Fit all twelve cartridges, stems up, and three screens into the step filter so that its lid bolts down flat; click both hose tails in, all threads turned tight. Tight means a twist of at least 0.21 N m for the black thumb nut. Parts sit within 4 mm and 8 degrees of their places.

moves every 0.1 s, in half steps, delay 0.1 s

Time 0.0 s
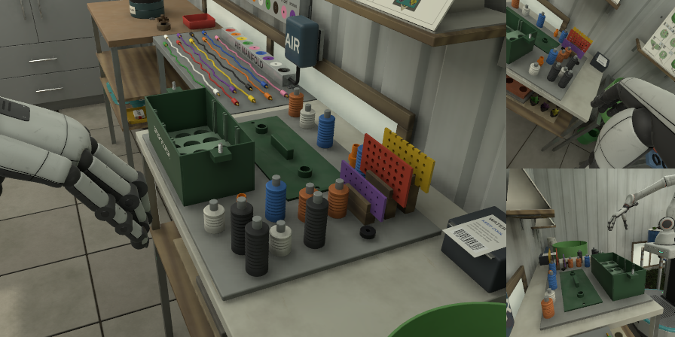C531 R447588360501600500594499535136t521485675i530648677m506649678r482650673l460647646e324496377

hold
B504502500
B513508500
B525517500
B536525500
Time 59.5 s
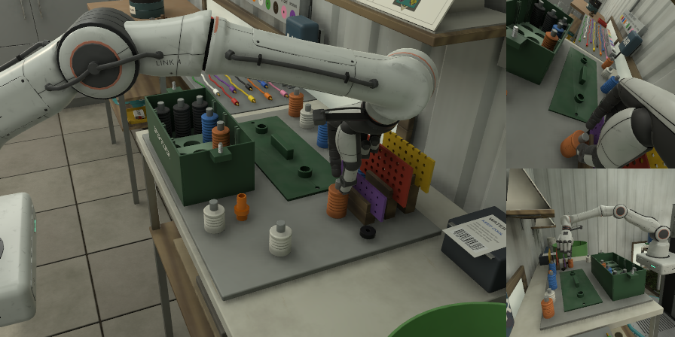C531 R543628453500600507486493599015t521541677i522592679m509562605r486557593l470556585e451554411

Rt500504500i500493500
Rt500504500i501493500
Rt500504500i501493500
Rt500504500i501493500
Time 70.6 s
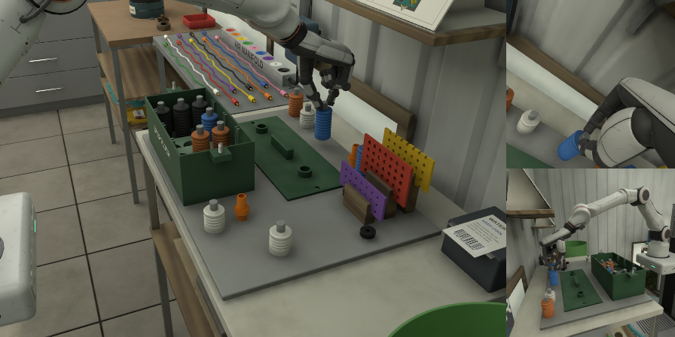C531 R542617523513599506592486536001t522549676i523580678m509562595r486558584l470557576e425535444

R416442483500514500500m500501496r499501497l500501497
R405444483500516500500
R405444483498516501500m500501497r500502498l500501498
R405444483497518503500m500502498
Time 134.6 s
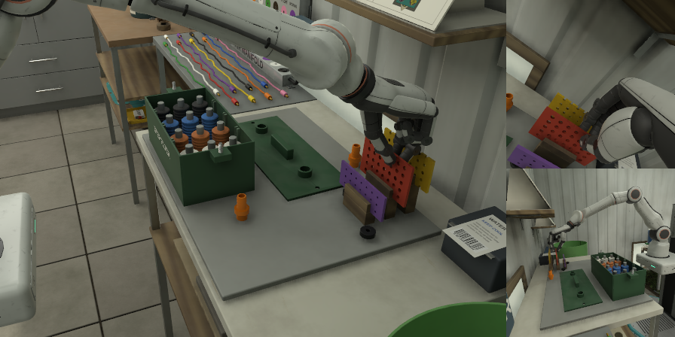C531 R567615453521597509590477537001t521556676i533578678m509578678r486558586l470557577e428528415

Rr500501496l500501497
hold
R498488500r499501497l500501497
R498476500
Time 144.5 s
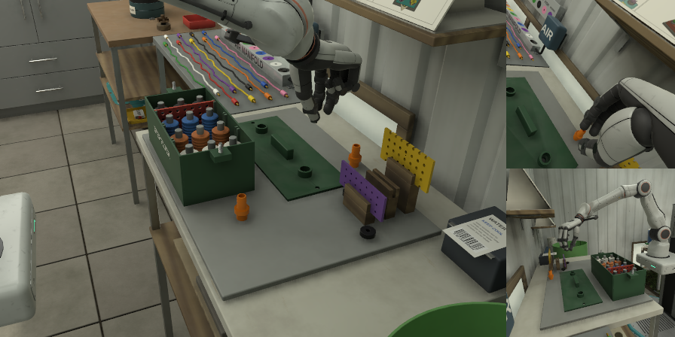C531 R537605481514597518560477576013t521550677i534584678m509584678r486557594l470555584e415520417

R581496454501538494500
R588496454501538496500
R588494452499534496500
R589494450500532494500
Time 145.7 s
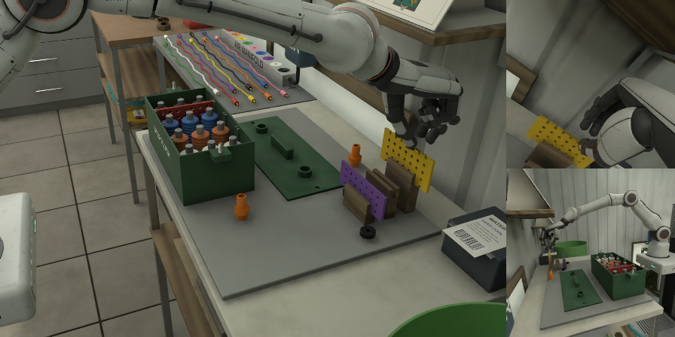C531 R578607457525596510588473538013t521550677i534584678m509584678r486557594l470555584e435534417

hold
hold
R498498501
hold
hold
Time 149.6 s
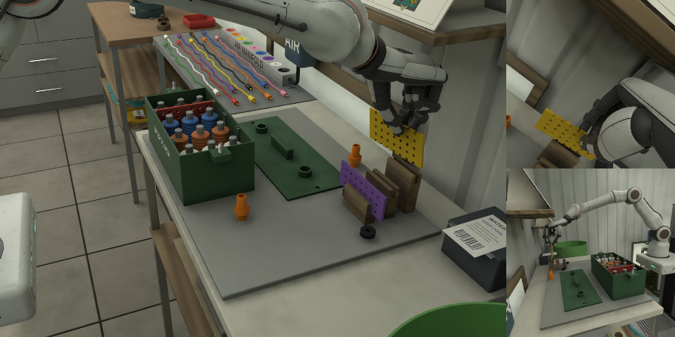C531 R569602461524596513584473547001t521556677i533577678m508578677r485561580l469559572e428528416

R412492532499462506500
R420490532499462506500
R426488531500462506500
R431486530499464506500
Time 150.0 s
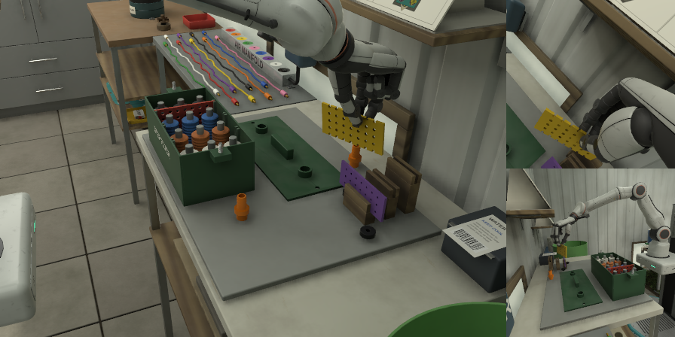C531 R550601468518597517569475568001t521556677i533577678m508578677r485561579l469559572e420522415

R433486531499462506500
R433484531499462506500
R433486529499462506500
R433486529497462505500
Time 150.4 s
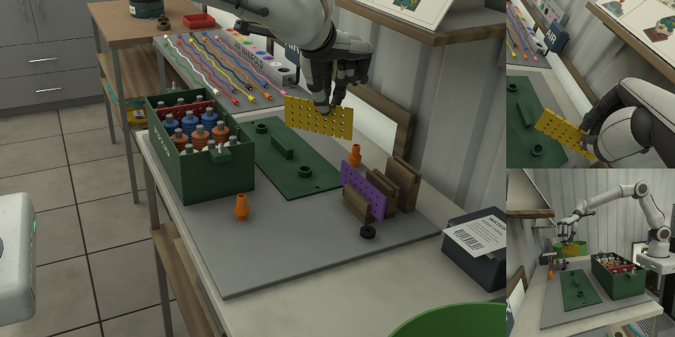C531 R535598475512597519548478585001t521556677i533577678m508578677r485561579l469559572e417520415

R431486530497462505500
R431486530497464505500
R431488530497464503500
R429490530497462503500
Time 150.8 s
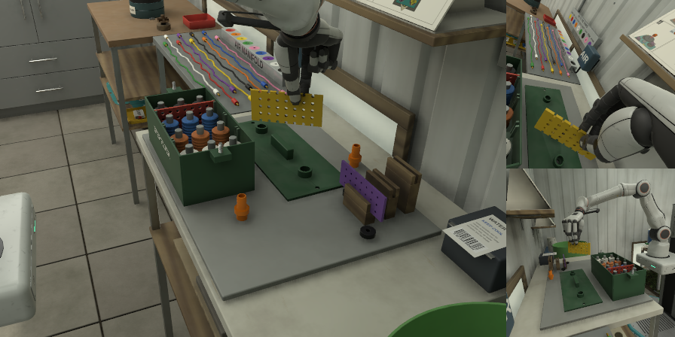C531 R521596482505598518523481595001t521556677i533577678m508578677r485561579l469559572e415519416

R426494531497462503500
R428494532497462503500
R423494535495462503500
R419494536495462503500
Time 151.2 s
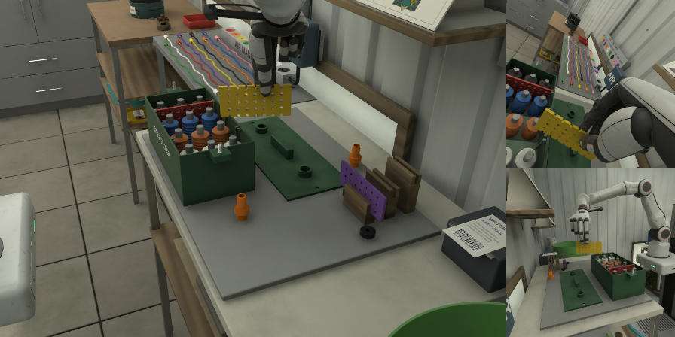C531 R505594489500599517496483599001t521556677i533577678m508578677r485561579l469559572e413519418

R414496538497462503500
R410500539497464503500
R413510536498474501500
R422516532498482501500
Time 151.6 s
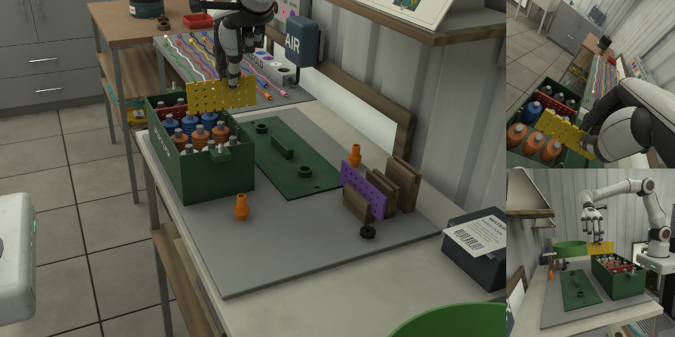C531 R487594498496599513469486594001t521556677i533577678m508578677r485561579l469559572e410518422

R441518522
R461516515
R480508505
hold
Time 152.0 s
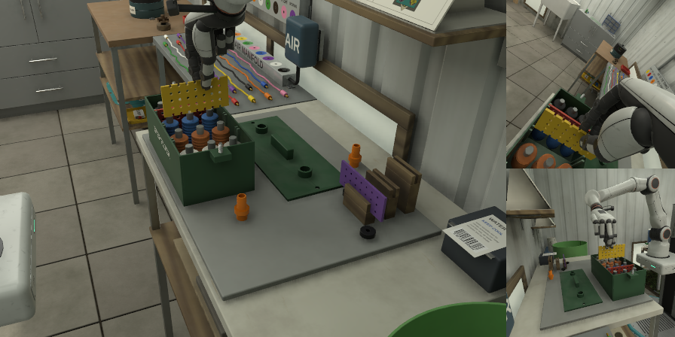C531 R474598504495599511462488592001t521556677i533577678m508578677r485561579l469559572e404515422

hold
R499498498
Rt500512496
hold
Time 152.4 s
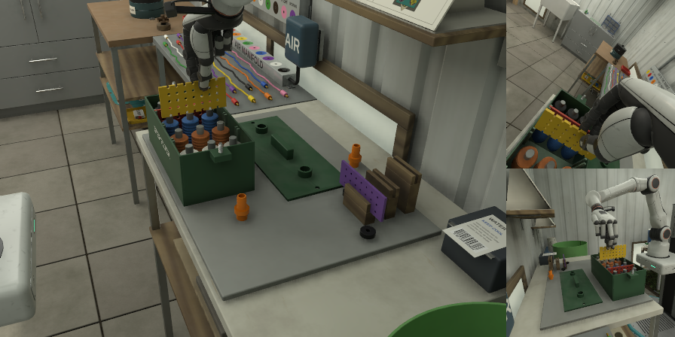C531 R473598504495599512462487592001t521556677i533577678m508578677r485561579l469559572e404515422

R499498496
hold
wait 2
R499500496
R499504496500500502500
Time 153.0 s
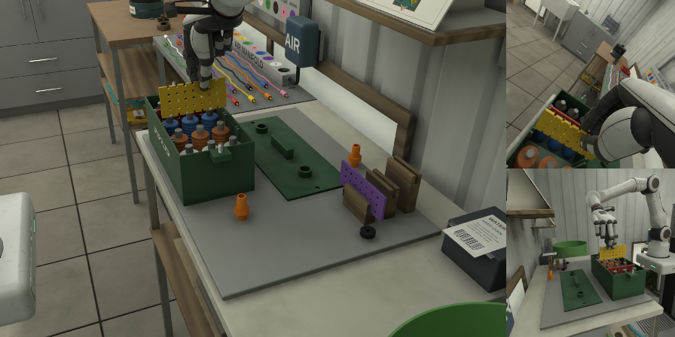C531 R473598504495599512462487592001t520556677i533577678m508578677r485561579l469559572e404515422

R499506496
R499506496501500502500
R497506495
R499506496
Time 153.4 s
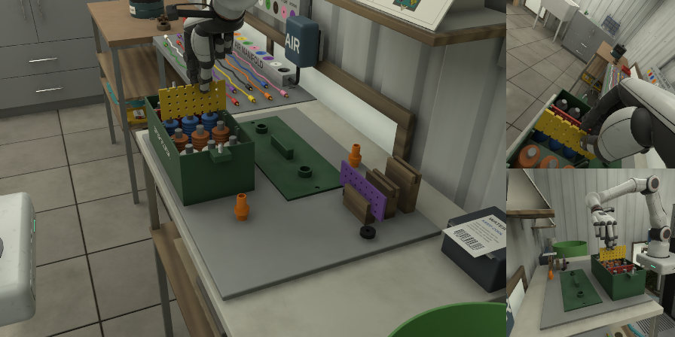C531 R473600503493599512462487592001t520556677i533577678m508578677r485561579l469559572e405516423

R499506498
R499508498
R498508500
R498506500
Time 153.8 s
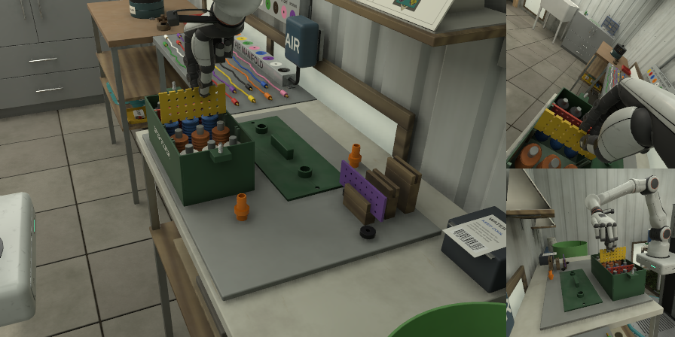C531 R473602503493599512462486592001t520556677i533577678m508578677r485561579l469559572e406516423

R497506497
R497508497
R497496497
hold
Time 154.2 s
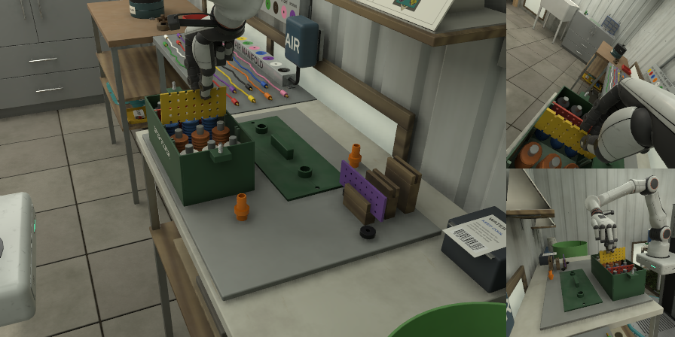C531 R473603503493599512462486592000t519556676i533577678m508578677r485561579l469559572e406516423

hold
hold
hold
hold
R497484497
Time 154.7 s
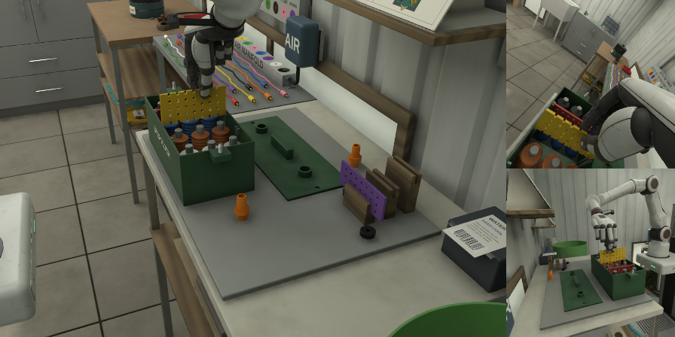C531 R473603503493599512462486592000t519556676i533577678m508578678r485561579l469559572e406516423

R497474497
R499478498
hold
hold
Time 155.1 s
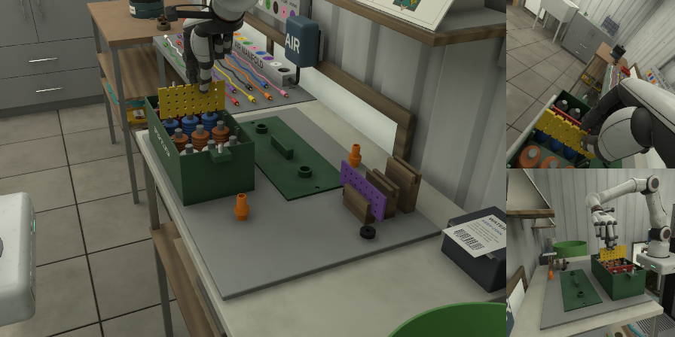C531 R473599503493599512462486592000t519556676i533577678m508578678r485561579l469559572e405516422

Rt503512496i499494498
hold
R497502497499502498500
R497506497499504496500
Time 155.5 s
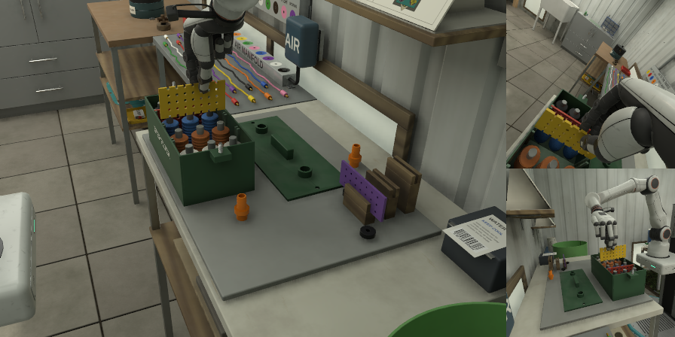C531 R473599503493599512462486592000t520556676i533577678m508578678r485561579l469559572e405516422

R496508499499504496500
R499508498
R499506498
R499506498
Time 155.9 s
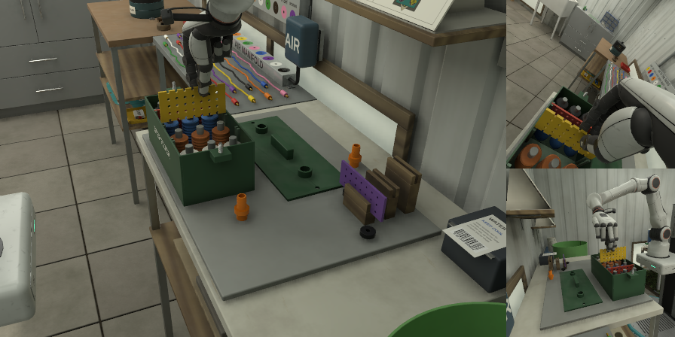C531 R473602503496599511464488593000t520556676i533577678m508578678r485561579l469559572e403515422

R499506498
R499508498
R497510497
R497494497
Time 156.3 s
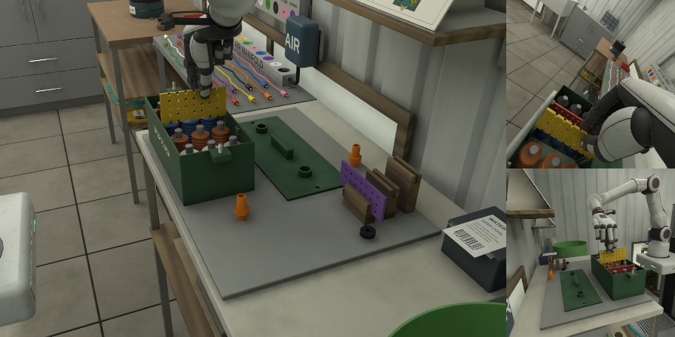C531 R473603503496599511464488593000t520556676i533577678m508578678r485561579l469559572e404515422

hold
hold
hold
hold
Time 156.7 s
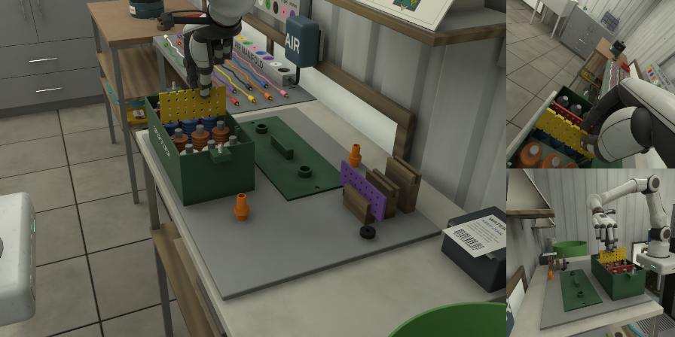C531 R473603503496599511464488593000t520556676i533577678m508578678r485561579l469559572e404515422

hold
R497488497
R497478497
R496482499
hold
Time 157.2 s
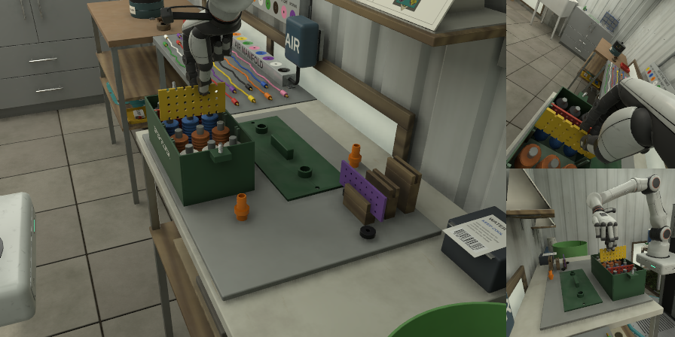C531 R473600503496599511464488593000t520556676i533577678m508578678r485561579l469559572e403515422

R499498498
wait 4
R500498500
hold
hold
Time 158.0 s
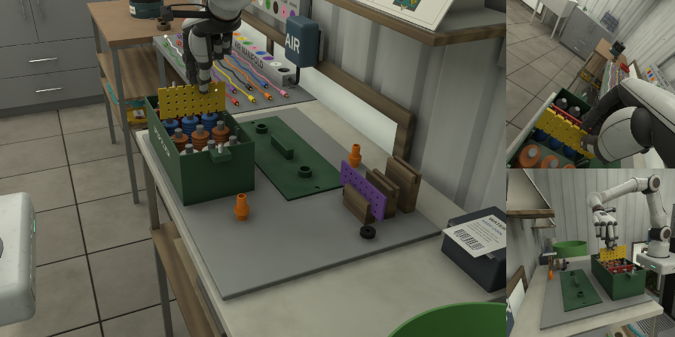C531 R473600503496599511464488593000t520556676i533577678m508578678r485561579l469559572e403515422

hold
R497498497500500498500
R497500495501498496500
R497502497503498495500
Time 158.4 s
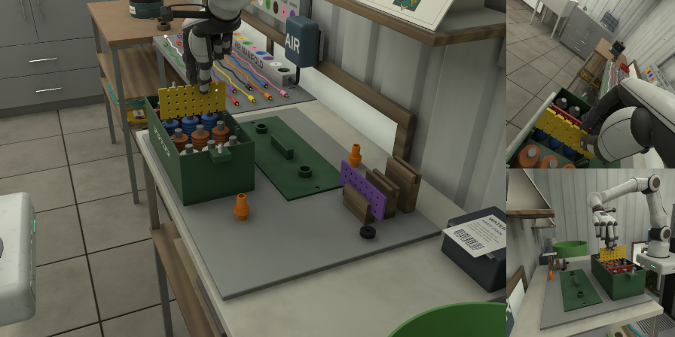C531 R473600503497599511464488593000t520556676i533577678m508578678r485561579l469559572e403515422

R499506498
R499506498500500500500
R499508498
R499508498
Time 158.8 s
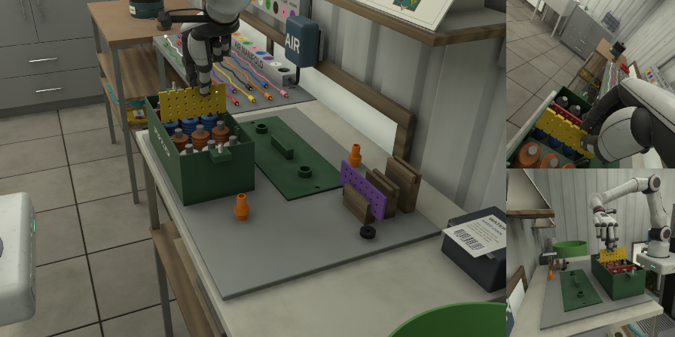C531 R473602503498599512463488592000t520556676i533577678m508578678r485561579l469559572e402515422

R499508498
R499508498
R499508498t504512496i498493497
R499504498
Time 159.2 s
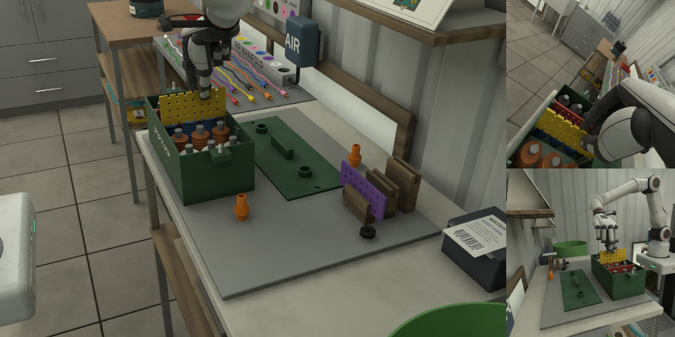C531 R473604503498599512463488592000t520556676i533577678m508578678r485561579l469559572e403515422

hold
hold
R499518498
R499540498
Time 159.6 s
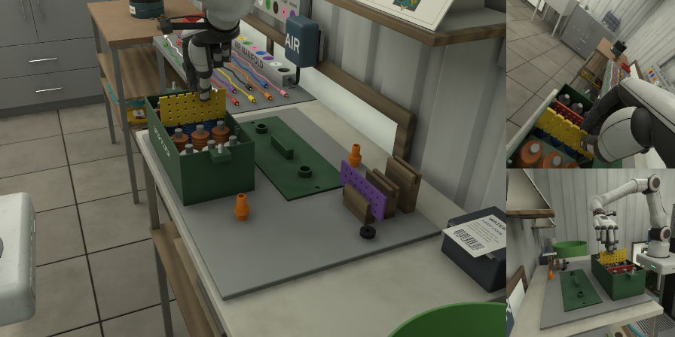C531 R473605503498599512463488592000t520556676i533577678m508578678r485561579l469559572e403515422

R499556498
R499558498
R497548497
R497530495
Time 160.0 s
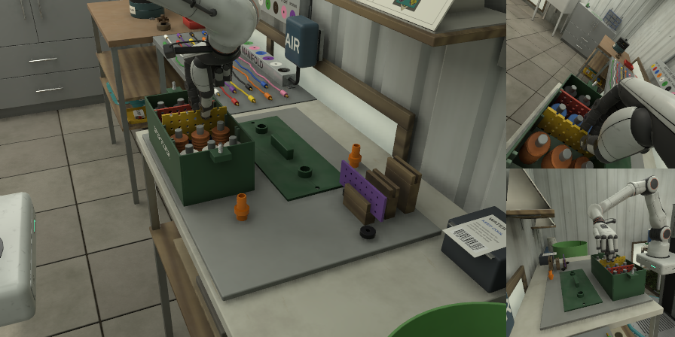C531 R473617503498599512463488592000t520556676i533577678m508578678r485561579l469559572e406517424

R497514495
R499504498
hold
hold
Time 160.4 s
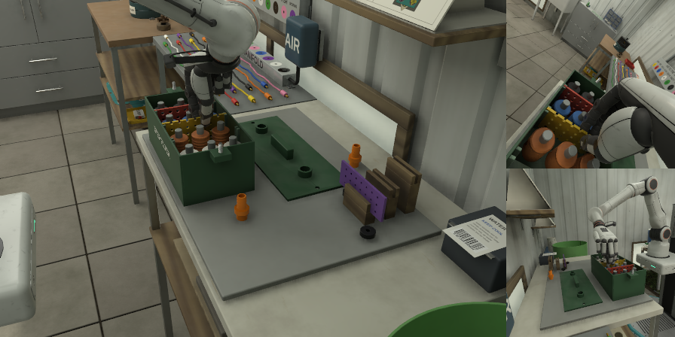C531 R473620503498599512463488592000t520556676i533577678m508578678r485561579l469559572e408517424

R499500498t503509497i499495498m500497498
Rt501503499i500498499m500499499
R499498498t500499500i500501500m500501500
R499496498t500499500i500501500m500501500
R499494498t500498500i500502500m500502500
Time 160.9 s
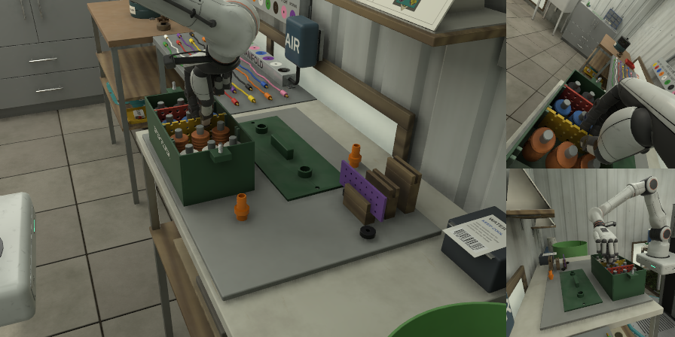C531 R473620503498599512463488592003t520555676i533579678m509579677r485561579l469559572e408517424

R499490498t500498500i500502500m500502500
R499474498t500497500i500504500m500504500
R500462498t501497500i500503500m500503500r500499502l500499502
R508456492500504500500t501497500r500499505l501497508
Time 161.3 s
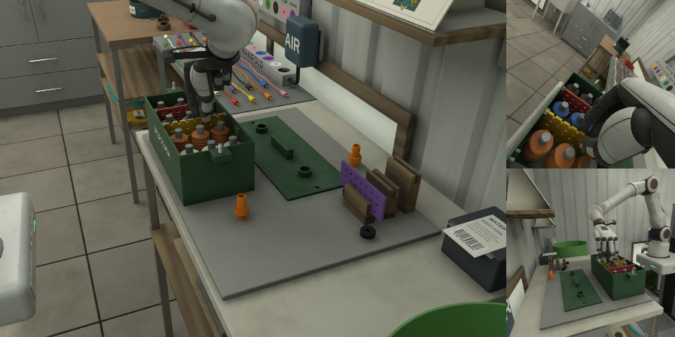C531 R473616503498599512463488592009t520552676i533582678m509583677r485561580l469559572e407517424

R520462484500510500500r501495507l500499506
R538470472500520500500t501499500r500498508l501499503
R555478462500530500500r500500505l502498504
R567484455500534500500r500501505l502498504
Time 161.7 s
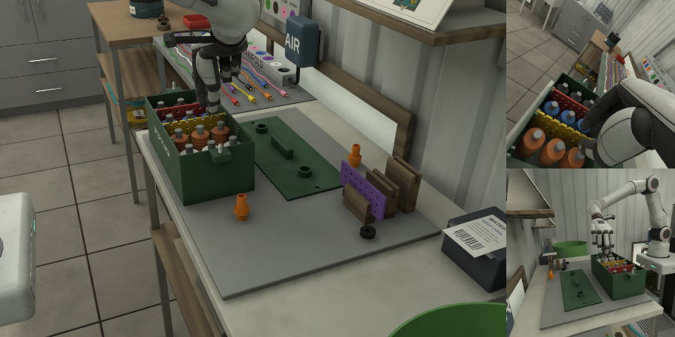C531 R479609499499599512474488596012t521550676i533583678m509584677r486557588l469557579e405515421

R567490453500536500500i501501500r500500503l501499505
R567496453500538500500r500500503
R563498456500538498500r500499502
R560500459500538498500
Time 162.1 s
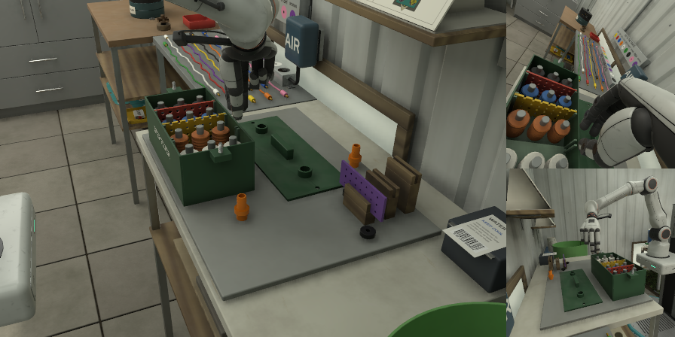C531 R494608489501599512501488599013t521550676i534584678m509584677r486558593l470555584e406515418

R558502459499538498500
R557504461499538498500
R557504461501538496500
R557506461501538496500
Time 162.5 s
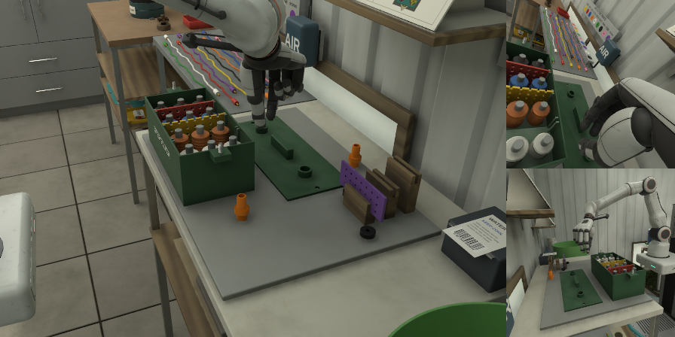C531 R508609480504599511529488595013t521550676i534584678m509584677r486557594l470555584e406515416

R555508460499538498500
R555508462499538498500
R557508463499538498500
R559510461499538498500
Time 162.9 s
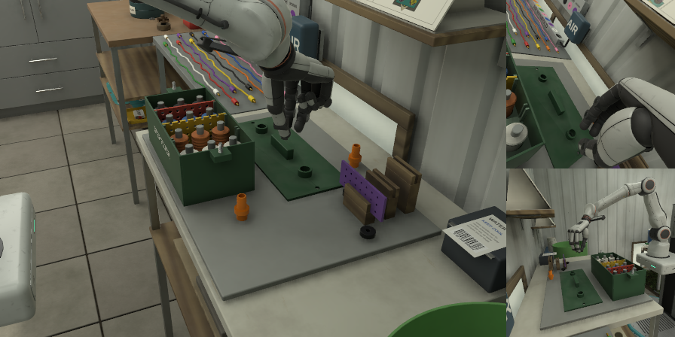C531 R521611472507599510555488583013t521550676i534584678m509584677r486557594l470555584e407515414

R560510459499538498500
R562510458499538496500
R564510458499538496500
R569514455499538498500
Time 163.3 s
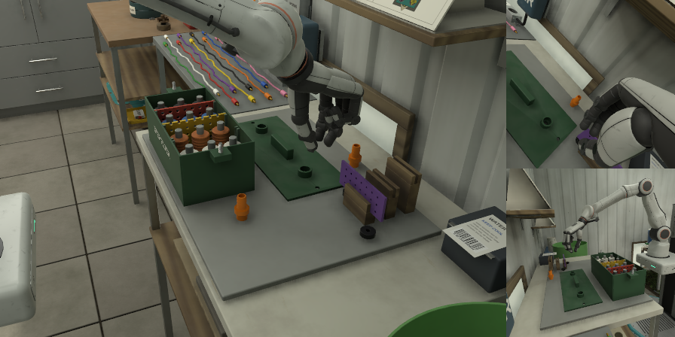C531 R534613463509599507576488564013t521550676i534584678m509584677r486557594l470555584e411517414

R574514452499538498500
R571520454499532498500
R567524455499526496500
R549526467499514496500
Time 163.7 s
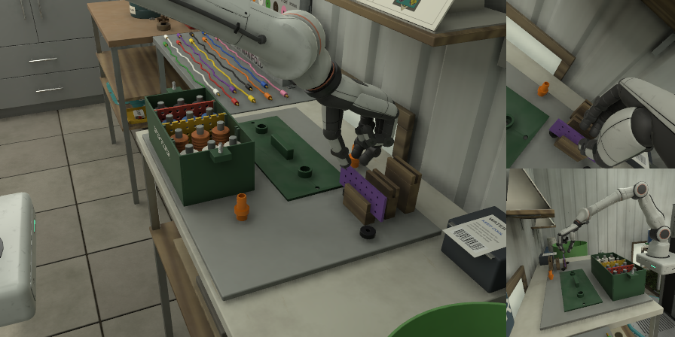C531 R550617452510599505590489542013t521550676i534584678m509584677r486557594l470555584e419521414

R530522481
R513512489
R503502497
hold
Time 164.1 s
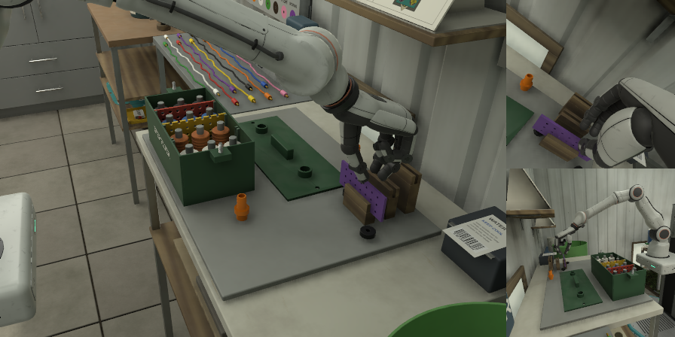C531 R557621448512599504591487539013t521550676i534584678m509584677r486557594l470555584e425525414

hold
hold
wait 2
R498498501
hold
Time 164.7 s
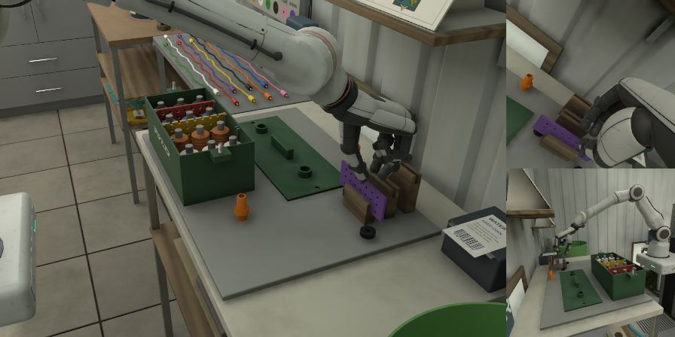C531 R556621448512599504591487539013t521550676i534584678m509584677r486557594l470555584e425525414

hold
hold
R500512498502502500500
R501524496
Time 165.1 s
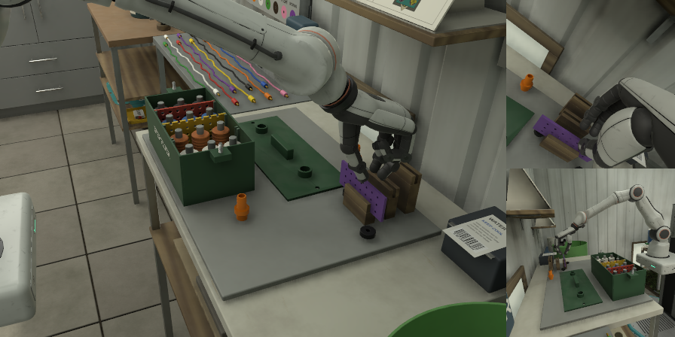C531 R556621449512599504591487539013t521550676i534584678m509584677r486557594l470555584e424525414

R499530498
R498524500502500500500
R498512500
R499504498
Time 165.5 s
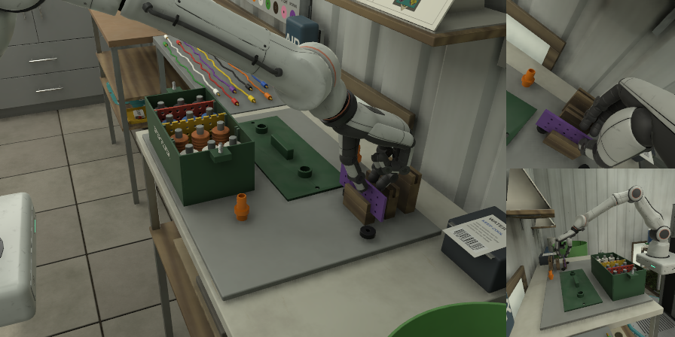C531 R557627448511599505592487538013t521550676i534584678m509584677r486557594l470555584e427527414

R498498500
hold
Rt500502500i500498500m500498500
Rt500504500i500496500m500496500
Ri500496500
Rt500504500i500495500m500496500
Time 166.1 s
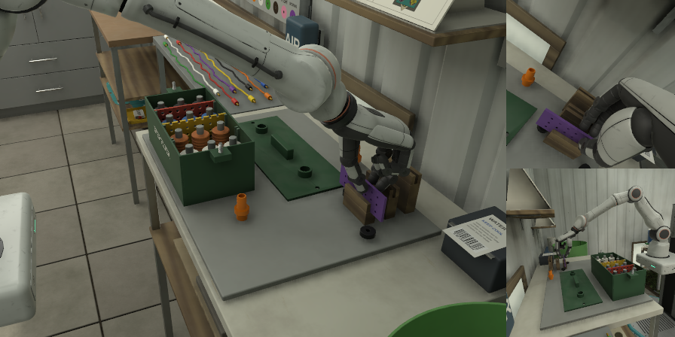C531 R557628448511599506592487538009t521551676i534582678m509582677r486557594l470555584e427527414

Rt500504500i500495500m500496500
Ri500495500m500496500
Rt500502500i499499500m500500499
Rt501507498i498498499m500499499r500500498l500501498
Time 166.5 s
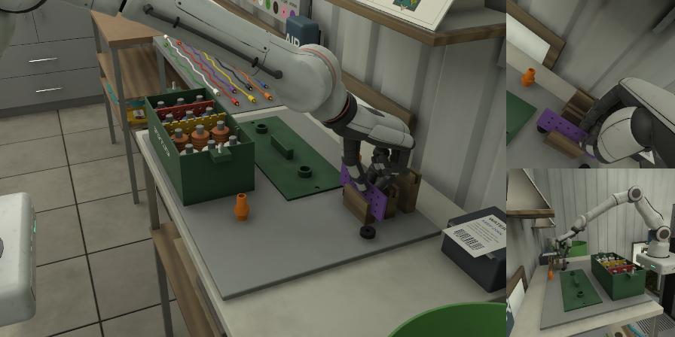C531 R557627448511599506592487538002t521554677i535577678m509578678r486557594l470555584e427527414

Rt501512496i498496498m500497498r500500496l501500496
Rt501512496i499495498m500495498r500500496l501501496
Rt501512496i499493498m500494498r500500496l501501496
Rr500500496l501501496
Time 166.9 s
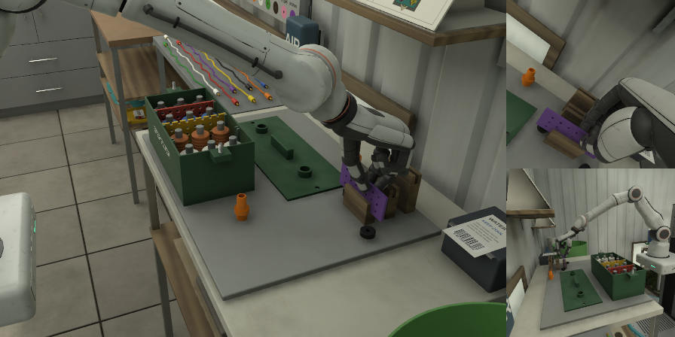C531 R557628448511599506592487538001t521556676i533578678m509578677r486557590l470556581e427527414

Rr500500496
Rr500501496l500501497
Rr500501496l500501497
hold
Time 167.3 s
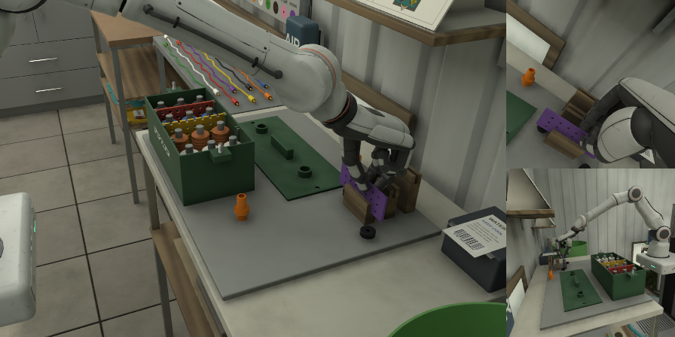C531 R557628448511599506592487538000t521555676i534577678m509577678r486557585l470557577e427527414

R498496500r499501497l500501497
R498486500
R498474500
R498464500r500502498l500501499
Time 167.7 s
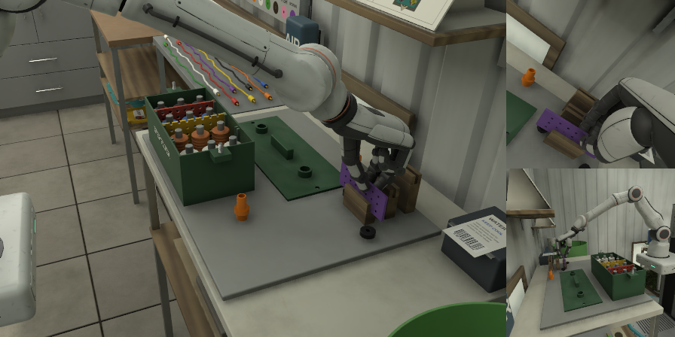C531 R557627448511599506592487538000t521555676i534577678m509577678r486558581l469558573e427527414

R498462500
R489460503500504500500
R477462509500512500500r499502499
R463466516498518500500
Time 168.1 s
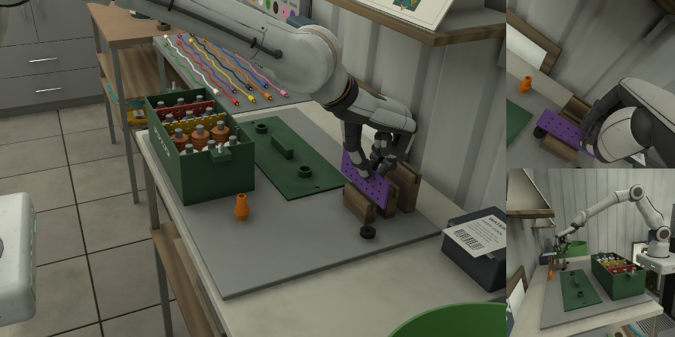C531 R556619449512599506592487537000t521555676i534577678m509577678r486560580l469559572e423524414

R454472519498522501500
R452478521500524502500
R453482521500524500500
R456484520498524500500
